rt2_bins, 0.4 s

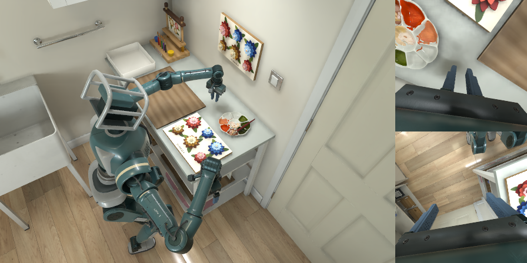R 331 -338 182, 0 1 -100, -1 100 1, 110. L 637 245 107, -1 0 -100, -49 87 0, 22. Base. Camera 35 -843 1335, 26 57 -78, 92 -39 2

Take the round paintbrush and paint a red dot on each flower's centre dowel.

0 128 128 128 128 128 128 0 129 128 128 128 128 128 204 129 126 127
